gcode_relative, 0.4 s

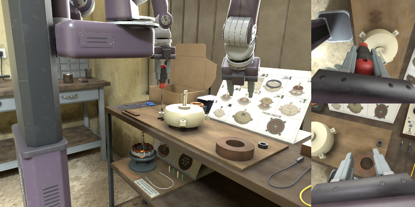R 388 -293 221, 58 28 -76, 45 -89 2, 46. L 356 66 230, 0 0 -100, 97 -24 0, 31. Base. Camera -242 -705 352, 57 78 -24, 81 -59 1

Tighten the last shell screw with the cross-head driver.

T2 G91 G1 X-2.5 Y0.6 Z-0.3 A0.1 B-0.1 C50.4 S22.5
